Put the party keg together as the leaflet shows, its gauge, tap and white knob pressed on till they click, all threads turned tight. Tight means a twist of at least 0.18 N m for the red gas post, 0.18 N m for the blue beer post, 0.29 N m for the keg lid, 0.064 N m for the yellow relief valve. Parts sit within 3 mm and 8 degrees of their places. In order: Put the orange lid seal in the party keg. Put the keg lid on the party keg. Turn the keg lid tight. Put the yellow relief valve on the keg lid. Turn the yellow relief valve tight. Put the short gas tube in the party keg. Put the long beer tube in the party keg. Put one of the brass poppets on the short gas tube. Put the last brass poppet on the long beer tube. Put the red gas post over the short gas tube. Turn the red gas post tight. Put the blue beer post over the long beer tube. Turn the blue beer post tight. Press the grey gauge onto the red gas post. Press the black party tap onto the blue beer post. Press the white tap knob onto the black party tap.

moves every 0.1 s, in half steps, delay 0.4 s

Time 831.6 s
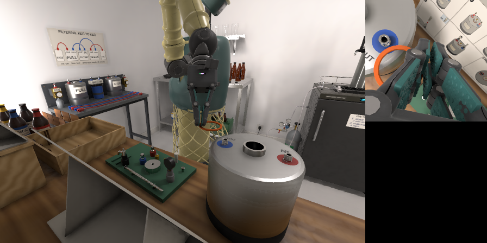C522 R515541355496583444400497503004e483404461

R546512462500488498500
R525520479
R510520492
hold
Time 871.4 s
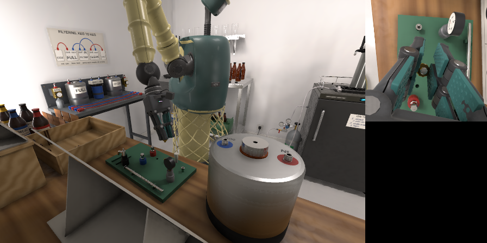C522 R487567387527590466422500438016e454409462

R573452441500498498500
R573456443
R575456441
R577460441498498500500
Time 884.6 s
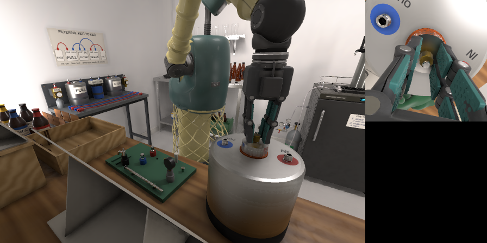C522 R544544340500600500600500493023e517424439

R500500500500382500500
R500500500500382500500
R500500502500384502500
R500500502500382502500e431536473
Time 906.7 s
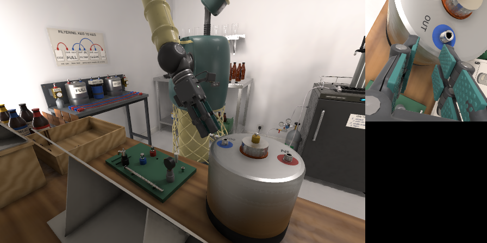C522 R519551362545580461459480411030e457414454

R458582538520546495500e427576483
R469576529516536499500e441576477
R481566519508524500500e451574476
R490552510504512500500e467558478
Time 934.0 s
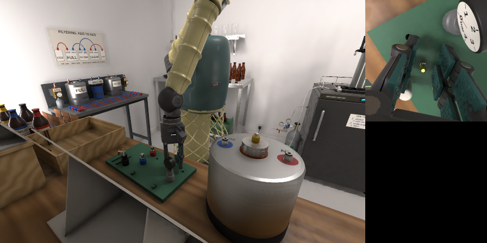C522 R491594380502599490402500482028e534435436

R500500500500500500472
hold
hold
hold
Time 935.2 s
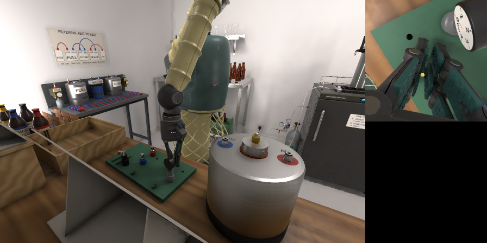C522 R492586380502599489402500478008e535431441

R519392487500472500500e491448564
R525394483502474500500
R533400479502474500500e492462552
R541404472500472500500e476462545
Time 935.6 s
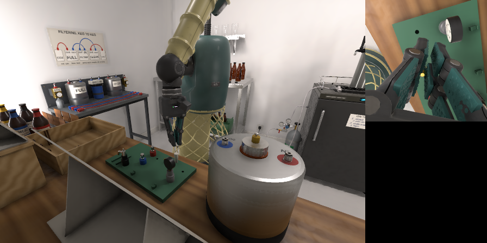C522 R493566379504599490407500464008e538423452

R546408466500472500500e484472537
R556418460500472500500
R568430455500474500500
R578444447500474500500
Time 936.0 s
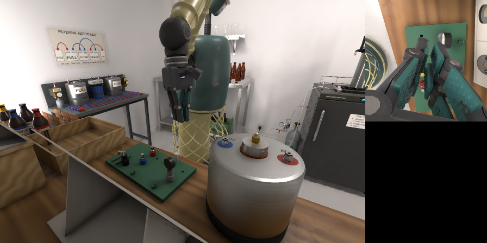C522 R500543375505599491416500446008e537413464

R583460444500472498500
R585478442500472498500e479506471
R587492440500474498500e476512461
R587506438498474498500e494526454
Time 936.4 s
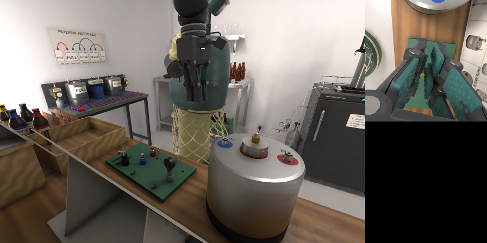C522 R512526366507600493429499430008e537409471

R589518440498472500500
R589528442498472500500
R585536442498474498500
R581546444498474498500
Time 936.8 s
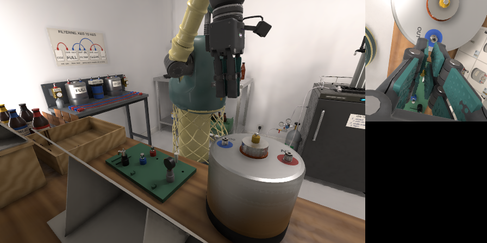C522 R533523351509600495447500415008e536414462

R574554447500476498500
R566558457500482498500
R552556464498488498500
R531546479
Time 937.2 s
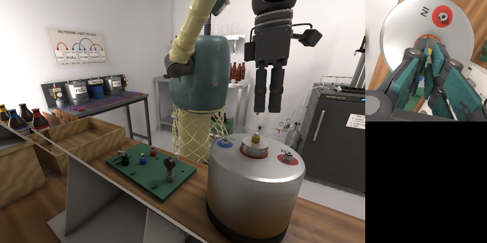C522 R549528339509600496463500407008e539421454

R514534491498498500500
R504518498
hold
hold
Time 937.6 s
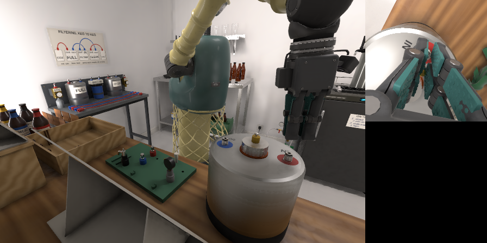C522 R562540330510599498474501403008e542434442

hold
R500502500
R498506500
R498508500
R498508500
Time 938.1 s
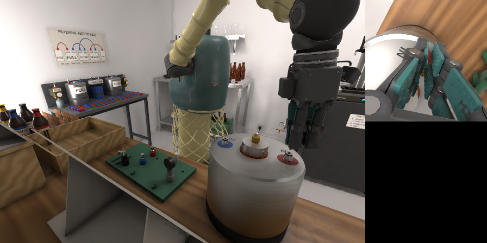C522 R563543330510599497475500403008e543436440

R500508502
R500508502
R502508500
R500510500
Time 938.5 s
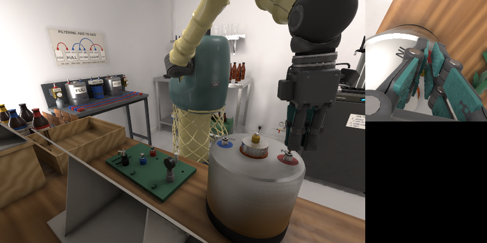C522 R563545330510599497475500403008e543437440

R500508500
hold
hold
R500500502500500500520
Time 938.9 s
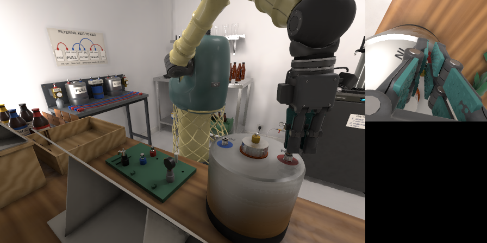C522 R563547330510599497475500403008e543437439

hold
hold
hold
R500486500
R500462500
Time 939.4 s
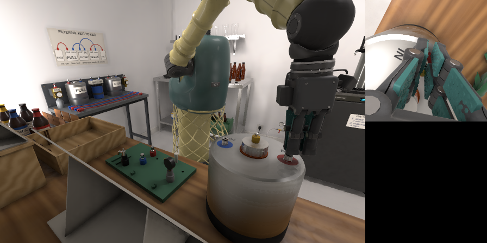C522 R562547330510599497475500403018e543438439

R485442513496500494500
R456438534493500484500
R430454553487500473500
R415478562481500467500
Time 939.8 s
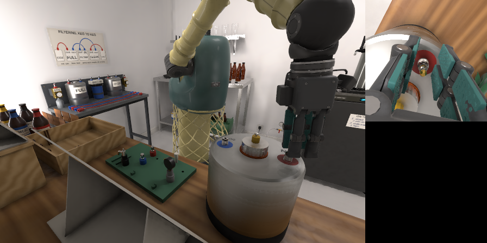C522 R563547330510599497475500403028e543437439

R411500564477502467500
R413512564477504469500e330434534
R413520566477506471500e346454533
R413526566481508475500e361472530
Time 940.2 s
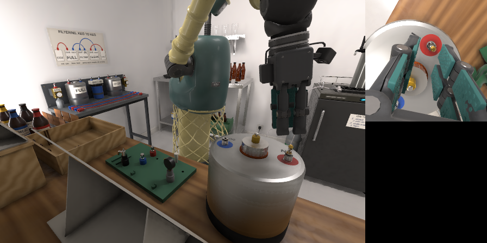C522 R554535336521597492475497403028e531423447

R413532564485512479500e365486524
R415536564489516481500e367496520
R415542562495520486500e367508518
R417546562501524488500e377516518
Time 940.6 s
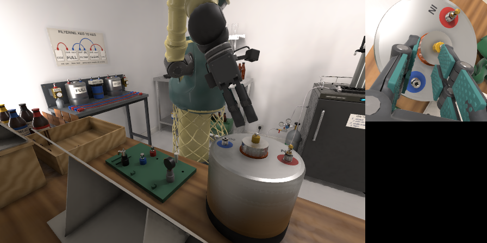C522 R536537350542587474470486406028e497408455

R419550560506528490500e399518517
R425552557510532492500e423516513
R432556553512534495500e488502503
R438558549514538497500e557488489
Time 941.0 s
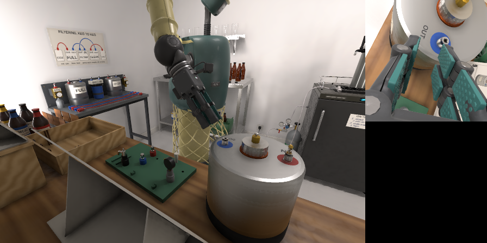C522 R515546366550577460455484412028e459409461

R444560544514540499500e591486474
R448570542514546501500
R444582538514550501500
R457584528510544502500e644536424
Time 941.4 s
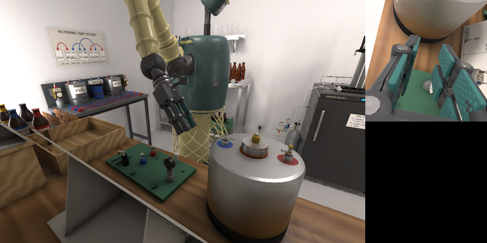C522 R501557377545577455437492423028e450410463

R473578519506532502500e626550422
R490560510502518502500e579548437
R498542504e540538458
R498522502
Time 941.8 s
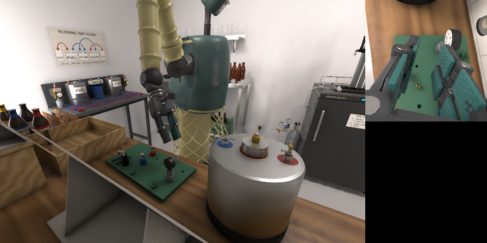C522 R487574388528582450413500452028e480413449

hold
hold
R502500502
R500504500
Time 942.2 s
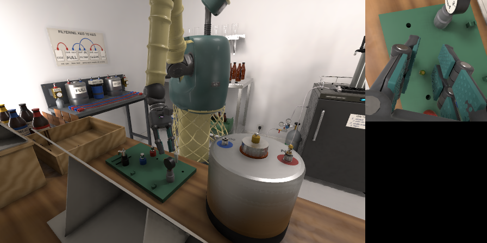C522 R484585390521583448408500462028e490420440

R496518500
R494532500
R494536500
R496532500
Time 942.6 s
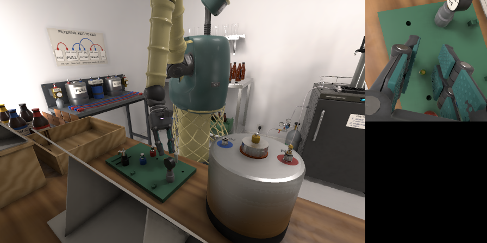C522 R484586390521583448408500462028e491421439

R500518500
hold
R502498502
hold
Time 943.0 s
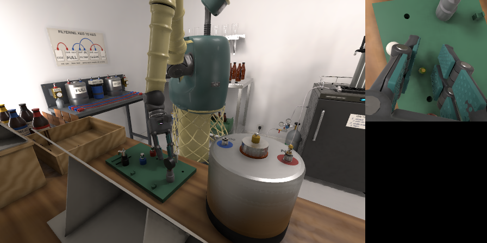C522 R483592390521583449408500462028e491426434

R500500500500500500472
hold
hold
hold
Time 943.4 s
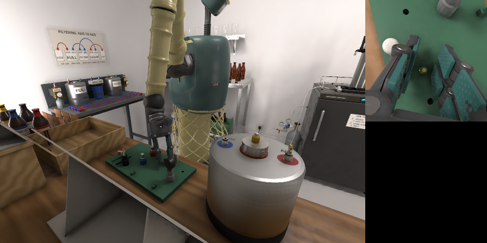C522 R483594390521583448408500462028e492428432

R500496502
R502476500
R504450498
R517424489500496500500
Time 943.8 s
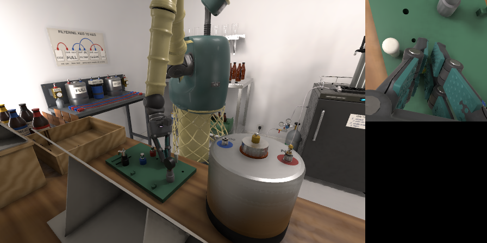C522 R483594390521583448408500462008e492428432

R529408475500494500500
R542406462500492500500
R548412454500490500500
R554418450500490500500e423462563
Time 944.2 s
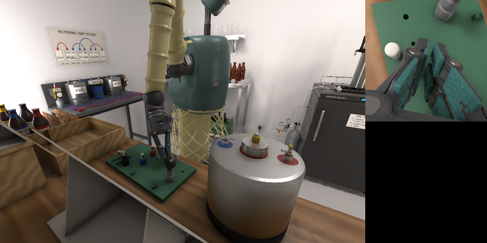C522 R483589389521583449408500462008e491423437

R558422447500490498500
R563426445500490498500
R563428443500490498500
R565432441500490500500
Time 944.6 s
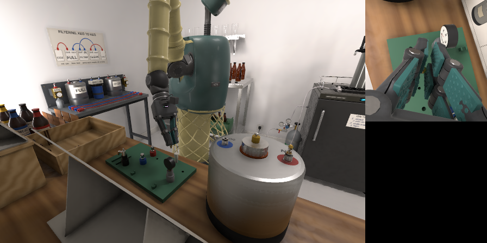C522 R492570382524583450410500456008e483409454

R567436439498490500500
R569440435498490498500e427546473
R573448435500490498500e452548462
R569462439500492498500e480542455
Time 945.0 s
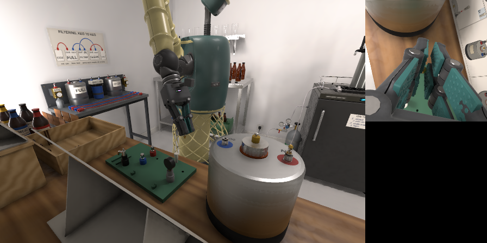C522 R505554370528583452413500450008e461408462

R560482447498494498500
R542504466
R521520485
R508518496
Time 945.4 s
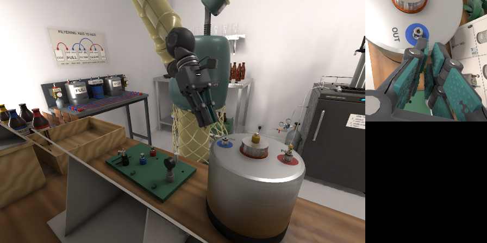C522 R520541356531583454417500444008e444418456

hold
hold
hold
hold
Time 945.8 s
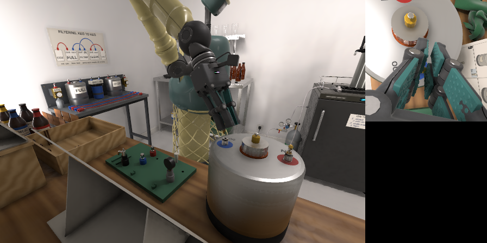C522 R528541348533583455419500441008e447422448

hold
R504502502
R508504502
R508506502
R504508502
R500508502
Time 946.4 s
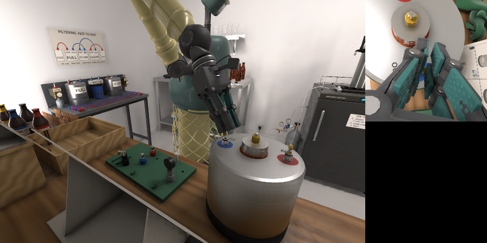C522 R529542348533583454419500441008e448422448

R500508500
R500510500
R500510500
R500506502
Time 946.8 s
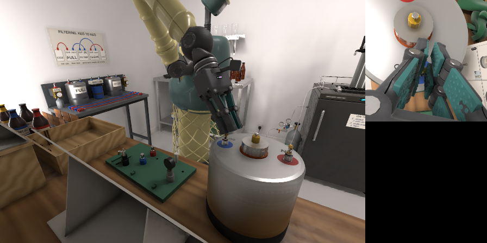C522 R530543348533583454419500441008e450422447

R502502502
hold
R502502500
hold
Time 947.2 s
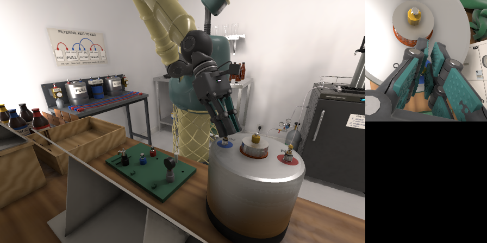C522 R530545348533583454419500442008e451422447

R500502500500498500534
hold
hold
hold
